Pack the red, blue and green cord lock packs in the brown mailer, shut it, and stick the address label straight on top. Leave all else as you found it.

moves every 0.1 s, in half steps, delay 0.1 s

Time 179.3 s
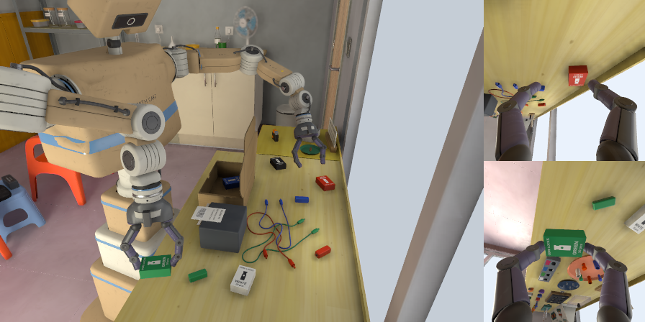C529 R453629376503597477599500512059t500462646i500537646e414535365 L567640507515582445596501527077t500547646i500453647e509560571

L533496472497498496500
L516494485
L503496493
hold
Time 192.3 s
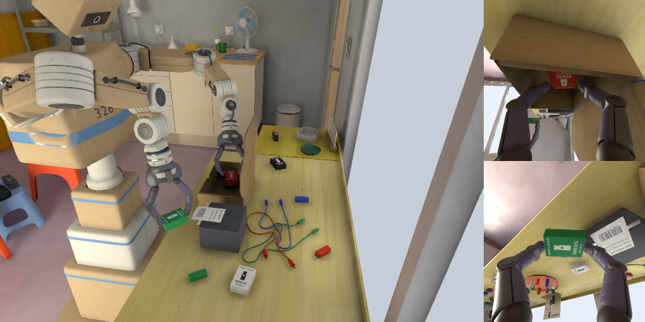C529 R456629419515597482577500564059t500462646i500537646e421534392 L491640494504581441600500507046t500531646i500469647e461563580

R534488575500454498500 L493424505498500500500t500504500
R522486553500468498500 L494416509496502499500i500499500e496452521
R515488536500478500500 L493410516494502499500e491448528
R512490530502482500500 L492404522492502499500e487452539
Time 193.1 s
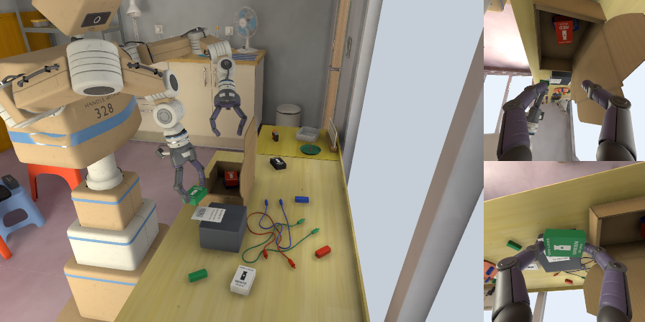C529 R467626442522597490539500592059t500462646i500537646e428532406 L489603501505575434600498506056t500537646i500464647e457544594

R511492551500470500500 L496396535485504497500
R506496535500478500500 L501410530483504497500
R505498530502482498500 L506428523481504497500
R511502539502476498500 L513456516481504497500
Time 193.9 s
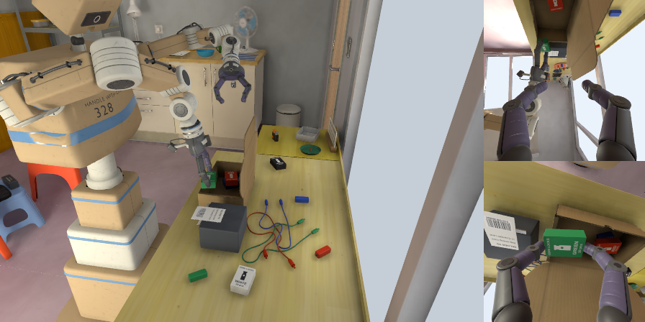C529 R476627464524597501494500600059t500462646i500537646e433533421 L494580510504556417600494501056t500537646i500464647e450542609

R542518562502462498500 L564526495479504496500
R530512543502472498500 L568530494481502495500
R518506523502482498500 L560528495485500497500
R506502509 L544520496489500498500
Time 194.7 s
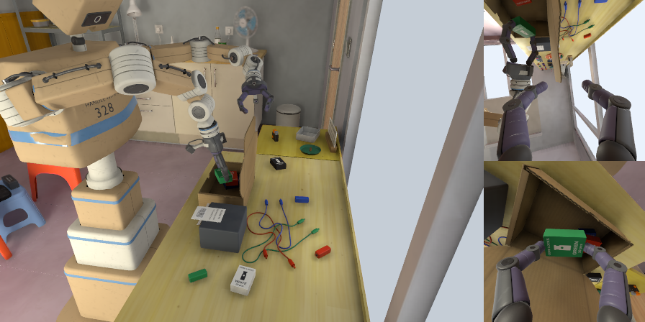C529 R485631477523597508468500595059t500462646i500537646e437539433 L512588509503541409600491499056t500537646i500464647e456554600

hold
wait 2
R495498497 L497496496
R495498495 L495496493
hold
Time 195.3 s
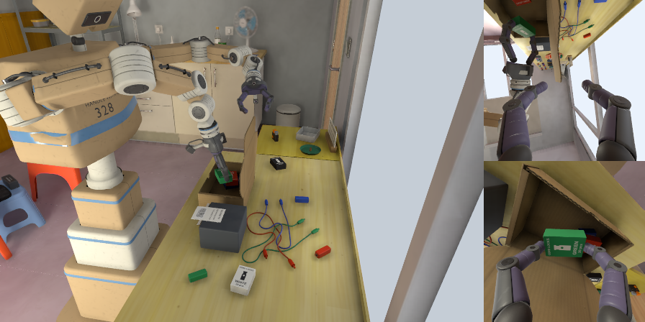C529 R485632477523597508468500595059t500462646i500537646e437539433 L512588509503541409600491499056t500537646i500464647e456554600

L495496497
hold
hold
R499498494500494500500 Lt500495500i500505500
R503498491500486500500
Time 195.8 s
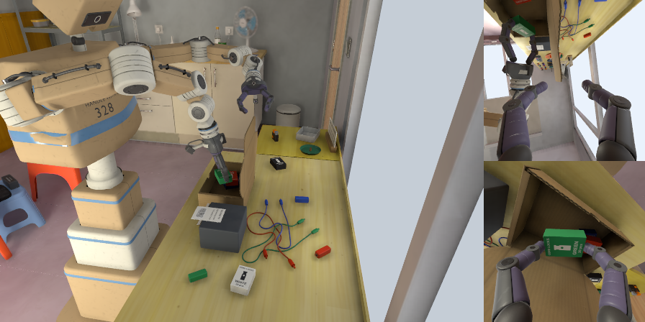C529 R485632477523597508468500595059t500462646i500537646e437539433 L512588508503541409600491499056t500537646i500464647e456554600

R508496486500474500500 Lt500495500i500505500
R511496482500466500500 Lt500499500i500501500
R511498480500462500500 Lt500495499i500507499
R509502482500466500500 Lt500497500i500503500
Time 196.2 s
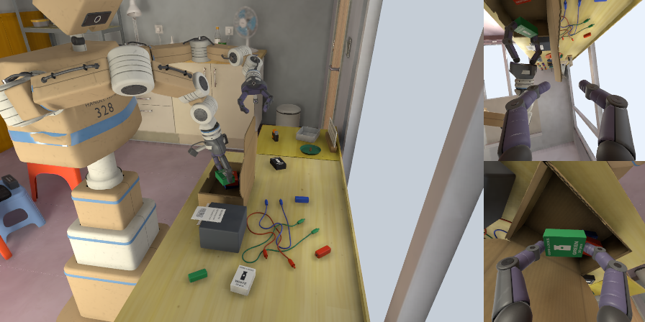C529 R486632475521597511452500588059t500462646i500537646e437539430 L512588508503541409600491499046t500532646i500469647e456554600

R506514487500476500500 Lt500496499i500506499
R501526494502486500500e505516503 Lt500499500i500499500
R499536496e507526507 Li500499500
R497538496e509536503 Lt500501501
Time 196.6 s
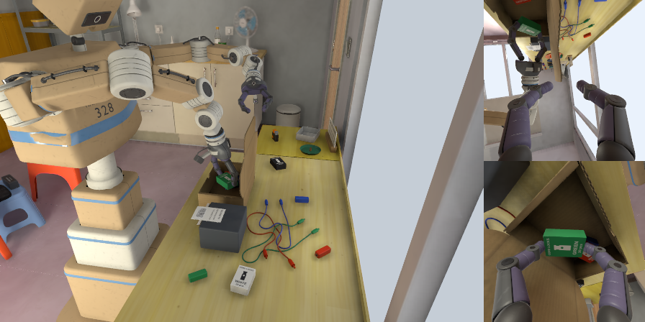C529 R488635472518597515437500578059t500462646i500537646e437540429 L512588508503541409600491499037t500528645i500474646e456554600

R498540498e509544503
R496538499e507540503
R498538498
R498536498
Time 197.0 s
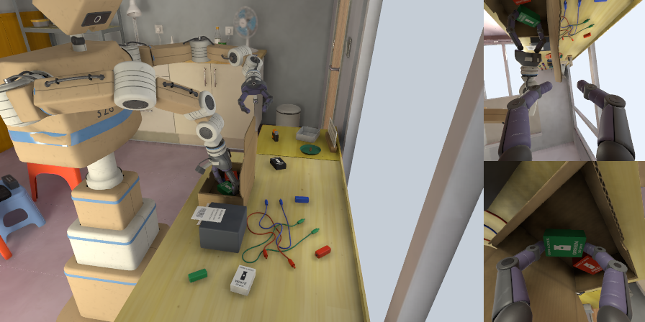C529 R488644472518597516437500577059t500462646i500537646e438548429 L512588508503541409600491499040t500529646i500472646e456554600

R495532497
R495524497
R496512499
hold
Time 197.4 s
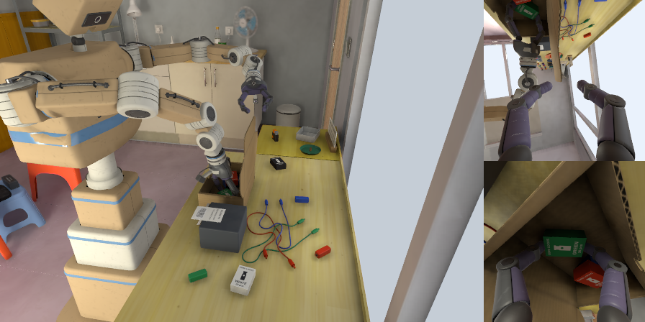C529 R488650472519597516437500577058t500462646i500537646e439553429 L512588508503541409600491499040t500529646i500472646e456554600

hold
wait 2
Rt500505500i500492500
Rt500499500i500499500
Rt500498500i500502500
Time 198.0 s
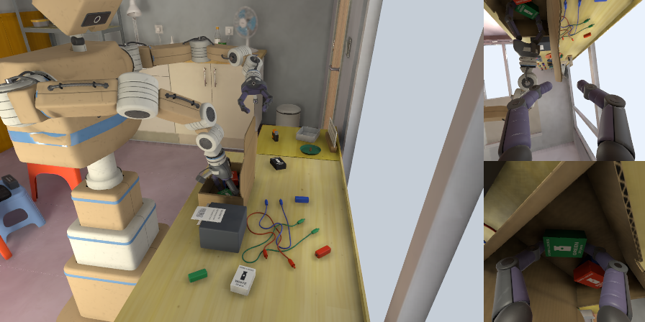C529 R488651472519597516437500577059t500462646i500538646e439553429 L512588508503541409600491499040t500529646i500472646e456554600

Rt500496500i500504500
Rt500492500i500508500
Ri500508500
Ri500505500
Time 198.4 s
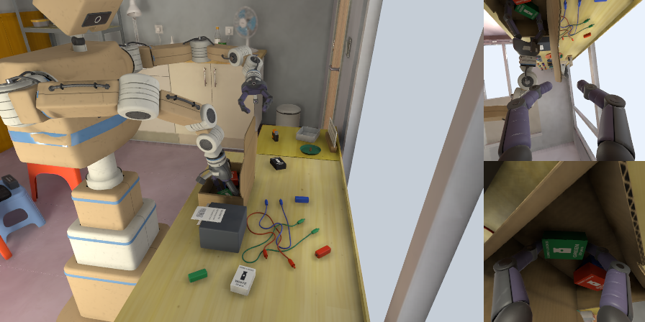C529 R488652472519597516437500577072t500455646i500543646e439553430 L512588508503541409600491499040t500529646i500472646e456554600

Rt500499500
R498492498500502500500
R498482498500506500500
R496466499500514500500
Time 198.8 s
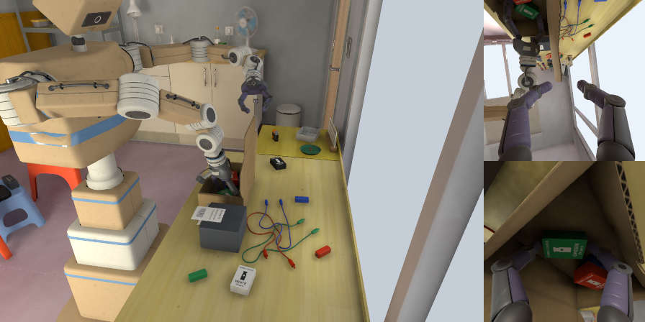C529 R488651472519597515437500578077t500453646i500546646e439553430 L512588508503541409600491499040t500529646i500472646e456554600

R494450499498522500500
R494436499498528500500
R492428499500528500500
R493422493500522498500
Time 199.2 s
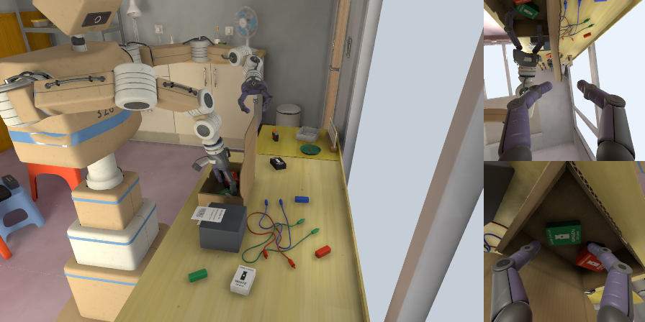C529 R488640472521597511451500587077t500453646i500546646e438547429 L512588508503541409600491499040t500529646i500472646e456554600

R492416487498514498500
R490410479496502499500
R491404471496486499500
R491396463493472497500
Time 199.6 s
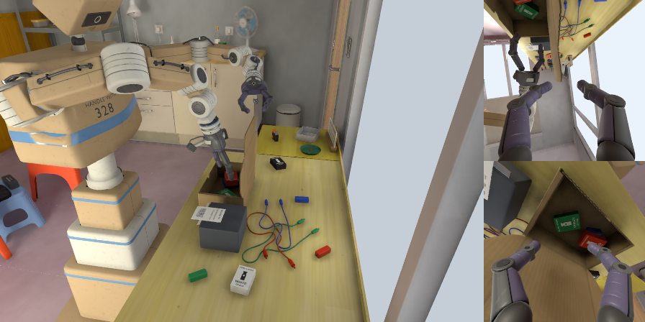C529 R486623469523597508457503590077t500453646i500546646e436537426 L512588508503541409600491499040t500529646i500472646e456554600

R491398459493466497500
R492398457493464497500
R494400456493462495500
R498410454493462495500
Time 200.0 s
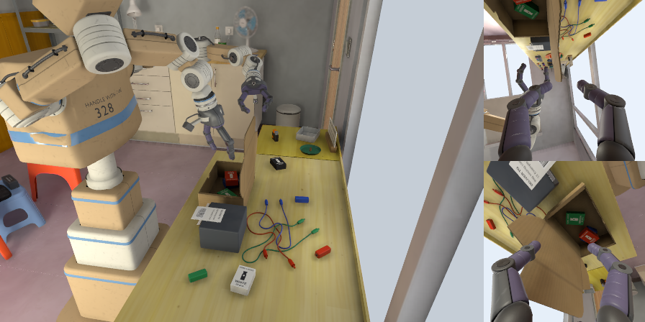C529 R485602461524597510436508577077t500453646i500547646e428523419 L512588508503541409600491499040t500529646i500472646e456554600

R502430455493462497500
R507456460493468497500
R509482470495476497500
R512502477495482497500
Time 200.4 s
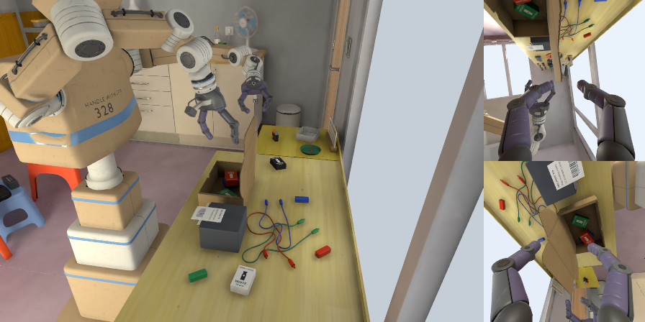C529 R487589453524596511420513558077t500453646i500547646e422515415 L512588508503541409600491499040t500529646i500472646e456554600

R515514479496484499500
R521526472495480497500
R530542462495470495500
R533550457495466495500
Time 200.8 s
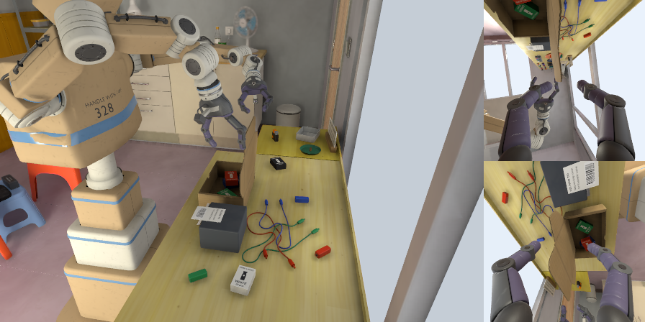C529 R491593448524596512412516545077t500453646i500547646e423517414 L512588508503541409600491499040t500529646i500472646e456554600

R533550457495468495500
R527542467495476497500
R516530479495482497500e518532501
R508514488497490496500e514524499
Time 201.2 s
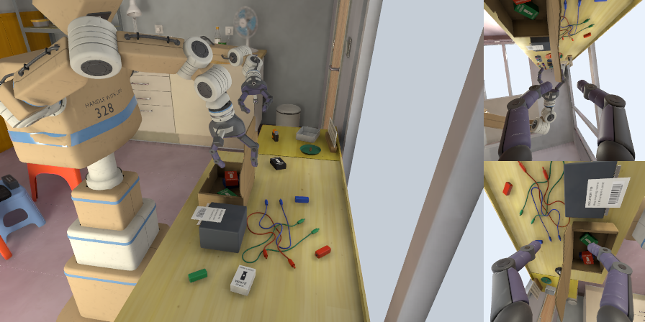C529 R498604440523596514405519525077t500453646i500546646e427524413 L512588508503541409600491499040t500529646i500472646e456554600

hold
hold
hold
hold
hold
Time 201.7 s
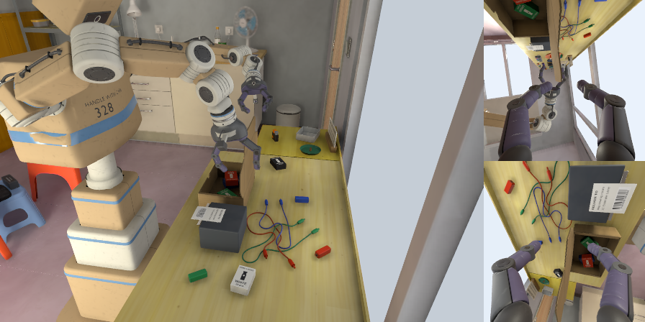C529 R499605439524596514405520523077t500453646i500547646e428526412 L512588508503541409600491499040t500529646i500472646e456554600

R496498501
hold
R496498501
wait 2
R496504501t500512500i500487500 L494502491t500494499i500504500
R494512501 L492508479
R494524503t500512500i500488500 L490516465t500494500i500504501
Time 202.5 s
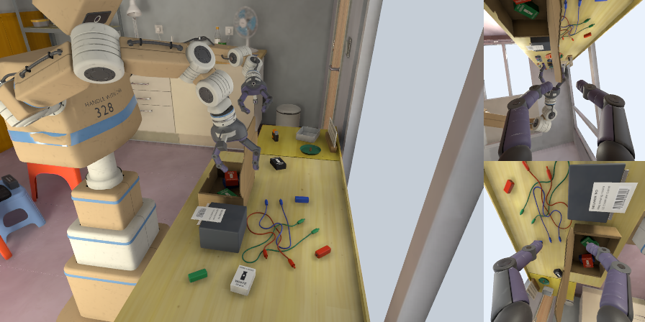C529 R499606439524596514405521523065t500459646i500541646e428526412 L512589507503541409600491499035t500526646i500474646e456554600

R497532505502500500500t500511500i500488500 L490518457t500496500i500504500
R499536506t500511500i500489500 L491514461t500496500i500505500
R497536507t500512500i500489500 L491510471t500495500i500505500
R497526505t500512500i500489500 L493504485t500495500i500505500
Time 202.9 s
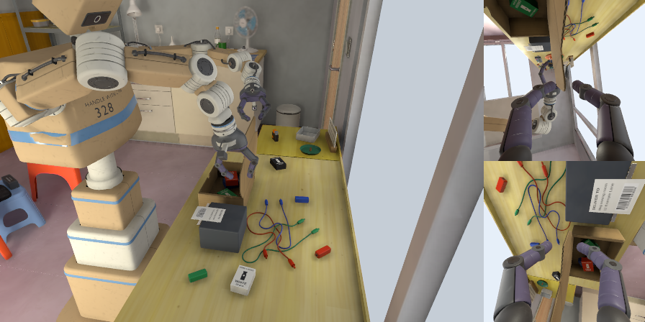C529 R499613441524596514405520523037t500474646i500527646e430530411 L511592499503541409600491499024t500520646i500479647e458556596

R497518505t500512500i500489500 Lt500496500i500505500
Rt500501500i500498500 Lt500495500i500505500
R496500501t500505498i500492498 Lt500495500i500505500
Rt500503500i500496500 Lt500495500i500505500
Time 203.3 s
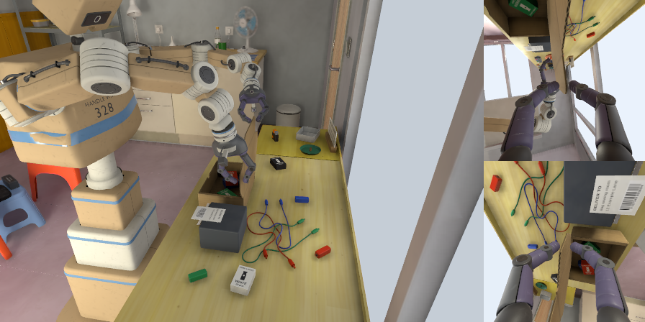C529 R499616441524596514405520523018t500483646i500517646e431533411 L510593498503541409600491499012t500514646i500485647e458557595

Lt500495500i500505500
Rt500499501i500501501 Lt500495500i500505500
Rt500506498i500490497 Lt500495500i500505500
Rt500501500i500499500 Lt500501500i500503500
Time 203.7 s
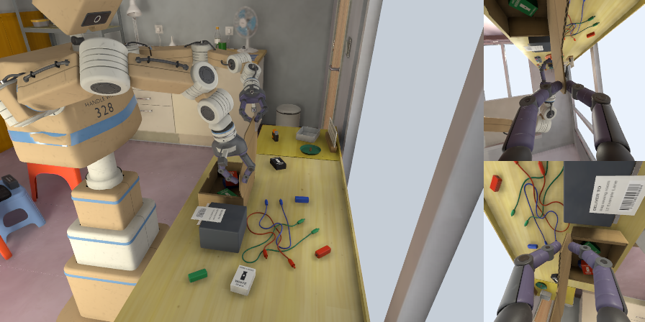C529 R499616441524596514405520523011t500487646i500514646e431532411 L510593498503541409600491499001t500508646i500490647e458557595

Rt500506498i500492497 Lt500495497i500509496
Rt500498501i500503501 L494498499501500494500t500489494i500518491
Ri500503502 L490498502500502488500t500483491i500523487
Rt500497501 L484500503496506476500t500484492
